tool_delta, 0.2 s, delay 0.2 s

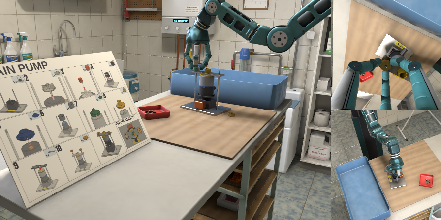R 130 194 1267, 0 100 0, 77 0 -64, 24, tips 0 -21 152, 18 10 152, -18 10 153. Base. Camera 371, 1 29 96, 100 -2 0

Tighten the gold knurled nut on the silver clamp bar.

R500500501500499595483t500510496i487493493m515492492 B500500500
